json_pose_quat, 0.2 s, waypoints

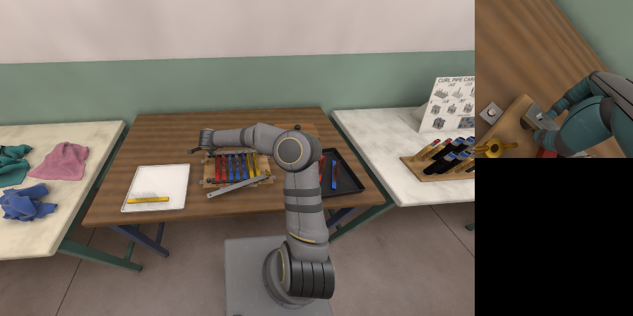R 551 236 45, 0 -1 -100, 100 1 0, 7, tips 13 24 104, 13 51 105, 5 37 53. Base. Head -4 50. Camera 17 154 636, 64 -5 -77, -7 -100 0
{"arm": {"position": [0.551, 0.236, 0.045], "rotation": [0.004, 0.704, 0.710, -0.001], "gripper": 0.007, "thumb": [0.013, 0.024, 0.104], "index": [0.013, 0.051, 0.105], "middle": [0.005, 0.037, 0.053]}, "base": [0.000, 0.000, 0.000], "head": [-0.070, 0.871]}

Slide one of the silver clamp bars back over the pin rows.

{"arm": {"rotation": [0.003, 0.704, 0.710, -0.002], "gripper": 0.000, "thumb": [0.013, 0.028, 0.103], "index": [0.013, 0.047, 0.104], "middle": [0.005, 0.037, 0.054]}, "head": [-0.071, 0.871]}
